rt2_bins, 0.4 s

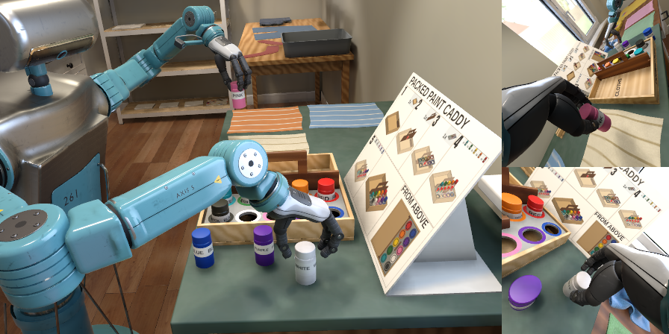R 672 -144 65, -3 10 -99, 95 31 0, 47, tips 15 16 124, 21 78 126, 4 78 126. L 457 382 211, 20 -8 -98, -79 58 -20, 29, tips 15 -23 124, 22 -68 126, 4 -68 125. Base. Camera 719 -767 518, -19 89 -42, 98 17 -7

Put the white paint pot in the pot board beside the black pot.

0 128 128 128 128 128 128 164 128 133 128 128 122 128 128 121 128 128 128 128 128 128 128 216 128 128 128 128 128 128 128 128 128 128 128 128
